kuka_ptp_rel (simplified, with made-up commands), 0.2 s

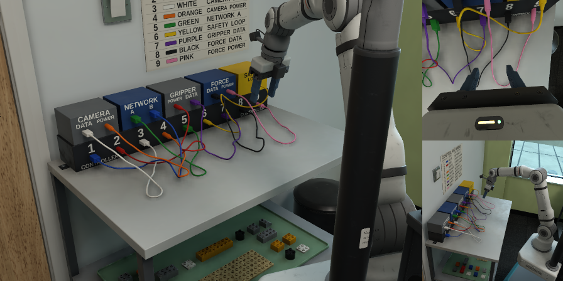R joints 4 19 91 8 56 -30, 641 -14 131, 24 10 -97, 38 -93 0, 60. Torso joints 287. Camera -541 491 574, 87 -26 -42, -29 -96 -2

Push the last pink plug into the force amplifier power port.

END
